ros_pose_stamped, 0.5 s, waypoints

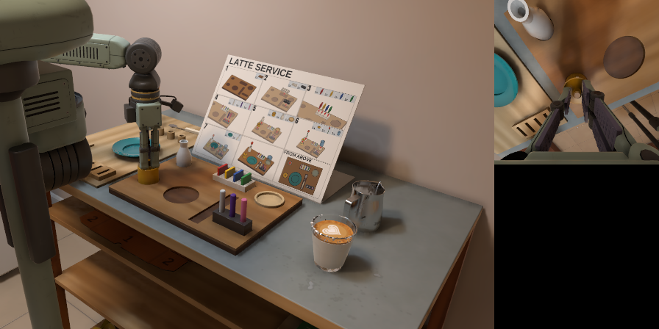R 512 66 76, 0 0 -100, -50 -86 0, 19. Base. Camera -167 -689 546, 74 51 -43, 59 -81 6
pose: {position: {x: 0.5120, y: 0.0655, z: 0.0760}, orientation: {x: -0.966, y: 0.260, z: 0.001, w: 0.000}}
gripper: {position: 0.0187}
base: {forward: 0.0000, left: 0.0000, turn_left: 0.000}

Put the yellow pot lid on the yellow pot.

pose: {position: {x: 0.5120, y: 0.0655, z: 0.0872}, orientation: {x: -0.966, y: 0.260, z: 0.003, w: 0.000}}
gripper: {position: 0.0250}
